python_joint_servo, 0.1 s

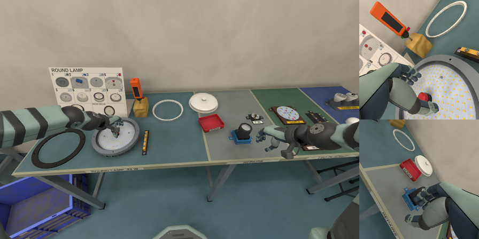R joints 159 9 -45 131 -39 -3 -46, 404 -345 1002, 0 1 -100, 97 24 0, 30, tips 12 18 105, 18 61 106, 3 60 105, -10 61 102. L joints 125 41 31 98 26 6 -42, 584 268 919, 1 -3 -100, -99 11 -2, 62, tips 13 -2 104, 17 -76 105, 3 -78 105, -10 -77 102. Torso joints 722. Base. Camera 134 -5 1455, 68 -5 -73, -7 -100 0
right.servo_j([2.773, 0.163, -0.782, 2.284, -0.685, -0.056, -0.803])
right.gripper.move(0.030)
right.move_thumb(0.012, 0.018, 0.105)
right.move_index(0.018, 0.061, 0.106)
right.move_middle(0.003, 0.060, 0.105)
right.move_ring(-0.010, 0.061, 0.102)
left.servo_j([2.184, 0.719, 0.547, 1.714, 0.453, 0.107, -0.729])
left.gripper.move(0.062)
left.move_thumb(0.013, -0.002, 0.104)
left.move_index(0.017, -0.076, 0.105)
left.move_middle(0.003, -0.078, 0.105)
left.move_ring(-0.010, -0.077, 0.102)
torso.move(0.722)
base.move(0.000, 0.000, 0.000)

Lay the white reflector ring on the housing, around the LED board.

right.move_ring(-0.010, 0.060, 0.102)
left.servo_j([2.181, 0.675, 0.597, 1.740, 0.545, 0.137, -0.512])
left.gripper.move(0.056)
left.move_thumb(0.013, -0.007, 0.104)
left.move_index(0.017, -0.074, 0.105)
left.move_middle(0.003, -0.077, 0.105)
left.move_ring(-0.010, -0.074, 0.102)
